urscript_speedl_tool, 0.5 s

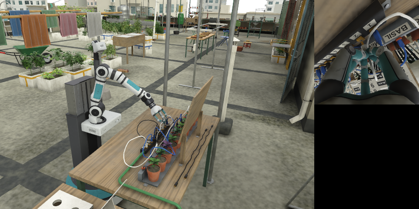R 84 899 1701, 63 69 -36, 63 -72 -29, 3, tips 0 -5 138, 9 -3 145, 9 7 143, -12 4 143, -9 -5 145. Base. Camera 983, 1 40 92, 100 -3 0

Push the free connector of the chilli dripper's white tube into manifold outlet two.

speedl(in_tool([0.003, -0.020, 0.024, 0.00, 0.00, 0.00]), a=5)
rq_move(199)
set_thumb([0.000, 0.000, 0.000])
set_index([0.000, 0.000, 0.000])
set_middle([0.000, 0.000, 0.000])
set_ring([0.000, 0.000, 0.000])
set_little([0.000, 0.000, 0.000])
set_base([0.000, 0.000, 0.000])
